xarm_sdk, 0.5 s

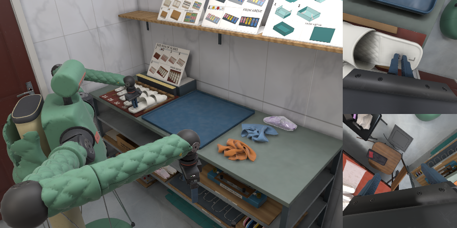R 491 -553 275, 0 0 -100, 0 100 0, 110. L 405 623 55, 10 6 -99, -87 -48 -11, 10. Base. Camera 296 -1325 1043, 17 86 -49, 97 -23 -8
right.set_servo_cartesian([491.3, -552.6, 275.2, 180.0, -0.2, 180.0])
right.set_gripper_position(850)
left.set_servo_cartesian([405.4, 623.2, 55.4, -173.5, 0.1, -60.9])
left.set_gripper_position(77)
base.move(0.0, 0.0, 0.0)

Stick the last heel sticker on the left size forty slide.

right.set_servo_cartesian([490.5, -553.1, 275.0, 179.9, -0.1, 180.0])
left.set_servo_cartesian([400.8, 621.0, 44.3, -176.1, 0.2, -60.9])
